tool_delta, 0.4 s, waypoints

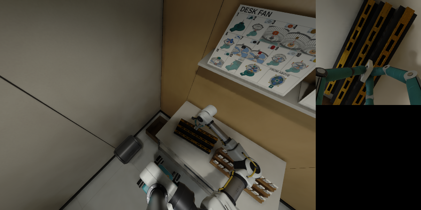R 359 936 374, -1 100 0, 58 1 81, 3, tips 0 -10 198, 4 5 197, -4 5 197. Base. Camera 1127, 0 83 56, 100 0 0

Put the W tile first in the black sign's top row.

R602533514500501497538t500528488i470479481m530479481 B500500500
